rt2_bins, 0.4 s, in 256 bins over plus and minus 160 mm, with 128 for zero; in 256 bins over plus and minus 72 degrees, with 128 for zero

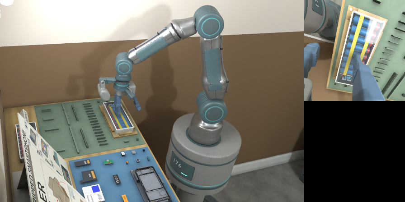R 347 -269 43, 2 -1 -100, 93 -37 2, 84. Base. Camera 1198 658 958, -63 -55 -55, -71 69 13

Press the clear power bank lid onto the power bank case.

0 130 126 139 128 128 128 17 128 128 128
